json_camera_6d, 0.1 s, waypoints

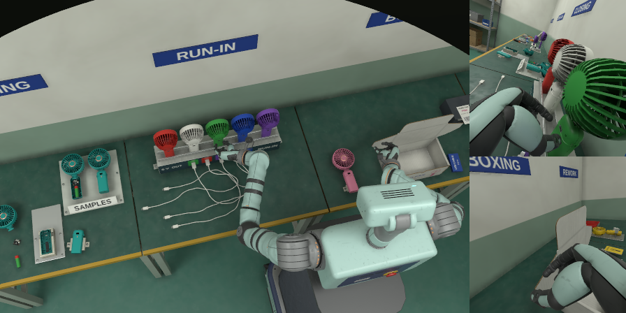R 569 -40 1825, -42 -37 83, 85 -46 23, 14, tips 13 21 105, 13 58 105, 6 37 62. L -59 -53 1912, -37 -60 71, 89 -45 8, 11, tips 9 -23 103, 13 -58 105, 6 -37 56. Base. Camera 1894, 2 -41 -91
{"right": {"position": [0.569, -0.040, 1.825], "rotation": [-0.299, -0.807, -0.509, 0.855, -0.464, 0.233], "gripper": 0.014, "thumb": [0.013, 0.021, 0.105], "index": [0.013, 0.058, 0.105], "middle": [0.006, 0.037, 0.062]}, "left": {"position": [-0.059, -0.053, 1.912], "rotation": [-0.276, -0.663, -0.696, 0.889, -0.451, 0.077], "gripper": 0.011, "thumb": [0.009, -0.023, 0.103], "index": [0.013, -0.058, 0.105], "middle": [0.006, -0.037, 0.056]}, "base": [0.000, 0.000, 0.000]}

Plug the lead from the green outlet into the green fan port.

{"right": {"position": [0.569, -0.040, 1.826], "rotation": [-0.301, -0.806, -0.509, 0.855, -0.465, 0.231], "gripper": 0.015, "thumb": [0.013, 0.021, 0.105], "index": [0.013, 0.058, 0.105], "middle": [0.006, 0.037, 0.061]}, "left": {"position": [-0.057, -0.029, 1.914], "rotation": [-0.051, -0.586, -0.808, 0.955, -0.266, 0.133], "gripper": 0.013, "thumb": [0.012, -0.022, 0.104], "index": [0.013, -0.057, 0.105], "middle": [0.006, -0.036, 0.061]}, "base": [0.000, -0.001, 0.000]}
